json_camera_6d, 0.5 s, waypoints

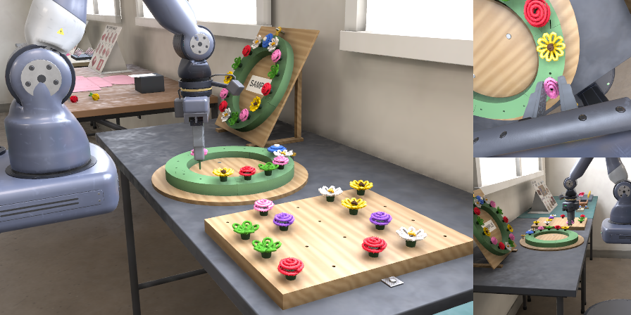R -78 -12 1093, 3 96 28, 1 28 -96, 21. Base. Camera 396, -2 -96 -29
{"arm": {"position": [-0.078, -0.012, 1.093], "rotation": [0.999, -0.033, 0.005, 0.014, 0.276, -0.961], "gripper": 0.021}, "base": [0.000, 0.000, 0.000]}

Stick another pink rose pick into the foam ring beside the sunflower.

{"arm": {"position": [-0.077, 0.024, 1.106], "rotation": [1.000, -0.027, 0.007, 0.015, 0.285, -0.959], "gripper": 0.018}, "base": [0.000, 0.000, 0.000]}
